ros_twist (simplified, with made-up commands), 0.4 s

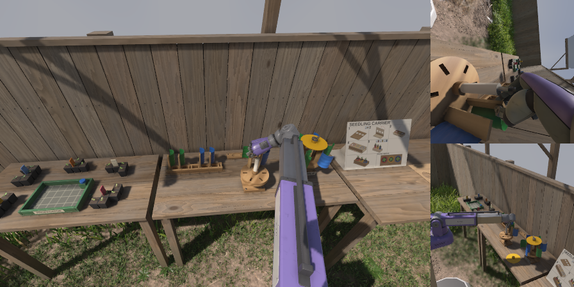R 736 -144 205, 55 20 -81, -34 94 1, 3, tips 15 38 122, 23 56 121, 7 56 122, -8 29 63, -17 31 56. Base. Camera 41 157 875, 77 -12 -63, -15 -99 0

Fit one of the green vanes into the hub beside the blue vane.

twist: {linear: {x: 0.004, y: -0.015, z: 0.001}, angular: {x: 0.00, y: 0.00, z: -0.31}}
gripper: {position: 0.000}
thumb: {thumb_x: 0.000, thumb_y: 0.000, thumb_z: 0.000}
index: {index_x: 0.000, index_y: 0.000, index_z: 0.000}
middle: {middle_x: 0.000, middle_y: 0.000, middle_z: 0.000}
ring: {ring_x: 0.000, ring_y: 0.000, ring_z: 0.000}
little: {little_x: 0.000, little_y: 0.000, little_z: 0.000}
cmd_vel: {linear: {x: 0.000, y: 0.000}, angular: {z: 0.000}}
